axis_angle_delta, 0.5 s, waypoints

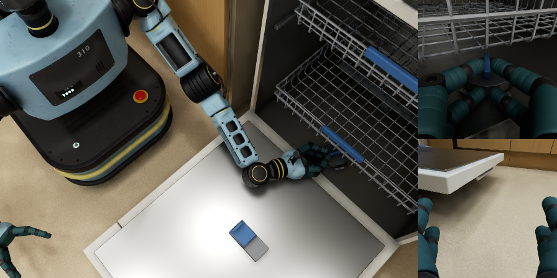R 274 -417 152, 95 32 -7, 32 -95 5, 112, tips 19 -66 131, 19 66 131, -19 66 131, -19 -66 131. L 651 403 200, 41 90 -16, 91 -41 0, 5, tips 19 11 131, 19 -10 131, -19 -10 131, -19 10 131. Camera 741 -92 1239, -32 25 -91, 67 74 -3

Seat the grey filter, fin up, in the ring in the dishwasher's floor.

right position: 0.0 0.0 0.0; rotation: -0.79 -0.53 0.32 0.1
left position: -3.0 -6.7 3.0; rotation: -0.81 0.44 -0.38 7.1; gripper: 9.0; thumb: 0.0 4.8 0.0; index: 0.0 -4.8 0.0; middle: 0.0 -4.9 0.0; ring: 0.0 4.8 0.0
